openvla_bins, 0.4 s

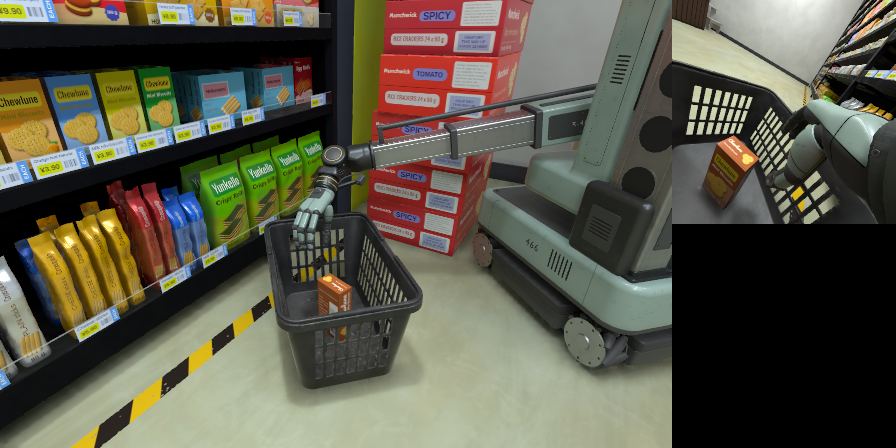R -46 46 929, -4 99 12, -46 9 -88, 68, tips 15 5 125, 21 88 126, 4 88 125, -13 89 122. Camera 707, 0 -89 -46

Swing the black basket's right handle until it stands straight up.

103 83 158 137 68 170 162 128 131 128 128 126 128 128 124 128 128 125 128
